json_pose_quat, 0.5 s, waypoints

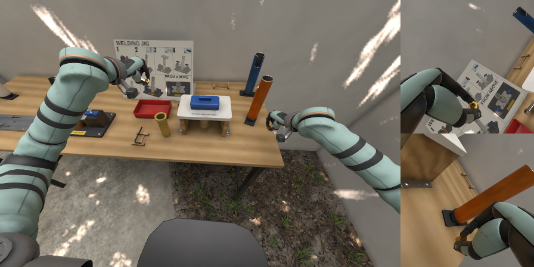R 534 -246 911, 18 -3 -98, 94 31 16, 1, tips 13 30 104, 13 50 105, 6 37 56. L 560 226 1092, 46 -2 -89, -86 25 -45, 3, tips 13 -28 104, 13 -48 105, 6 -38 52. Base. Head 5 45. Camera 144 6 1352, 61 6 -79, 8 -100 -1
{"right": {"position": [0.534, -0.246, 0.911], "rotation": [0.084, 0.586, 0.805, 0.041], "gripper": 0.001, "thumb": [0.013, 0.030, 0.104], "index": [0.013, 0.050, 0.105], "middle": [0.006, 0.037, 0.056]}, "left": {"position": [0.560, 0.226, 1.092], "rotation": [0.184, -0.594, 0.768, -0.153], "gripper": 0.003, "thumb": [0.013, -0.028, 0.104], "index": [0.013, -0.048, 0.105], "middle": [0.006, -0.038, 0.052]}, "base": [0.000, 0.000, 0.000], "head": [0.080, 0.780]}

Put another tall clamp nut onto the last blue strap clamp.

{"right": {"position": [0.545, -0.176, 1.018], "rotation": [0.194, 0.378, 0.900, 0.099], "gripper": 0.000, "thumb": [0.014, 0.042, 0.101], "index": [0.015, 0.039, 0.101], "middle": [0.006, 0.038, 0.053]}, "left": {"position": [0.560, 0.227, 1.093], "rotation": [0.184, -0.594, 0.768, -0.154], "gripper": 0.000, "thumb": [0.014, -0.041, 0.100], "index": [0.015, -0.036, 0.101]}, "head": [0.078, 0.783]}
